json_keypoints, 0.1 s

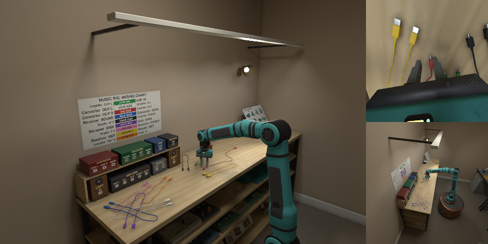R 646 -210 39, -1 2 -100, 95 30 0, 28. Camera -100 1122 733, 55 -80 -24, -82 -57 -1
{"arm": {"points": [647.2, -212.1, 158.7, 623.4, -216.8, 38.7, 669.0, -202.5, 38.7]}}

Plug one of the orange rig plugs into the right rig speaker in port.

{"arm": {"points": [647.2, -175.4, 166.6, 625.0, -186.8, 46.8, 661.8, -156.2, 46.6]}}
